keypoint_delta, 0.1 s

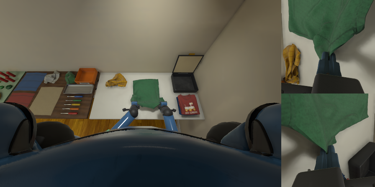R 202 868 333, 0 76 65, 0 -65 76, 3. L -53 866 337, 1 76 65, -1 65 -76, 2. Base. Head 0 63. Camera 966, 0 89 46, 100 0 0

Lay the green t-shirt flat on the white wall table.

R499509474501504496501498503 L499510474500497502500504496 B500500500
